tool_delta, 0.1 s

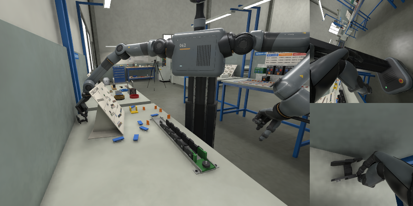R -529 374 1057, 23 97 -1, -97 23 12, 0, tips 14 39 122, 24 51 124, 6 44 71, -13 40 63. L 453 317 612, -36 90 23, -34 10 -93, 54, tips 17 1 123, 28 -94 125, 6 -44 75, -13 -40 66. Base. Camera 410, -1 27 96, 100 3 0

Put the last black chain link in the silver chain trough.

R500500500500500500500t507521492i498479489m500500498r500500498 L500500500500500500501t500500500i499500500m500500500r500500500 B500500500
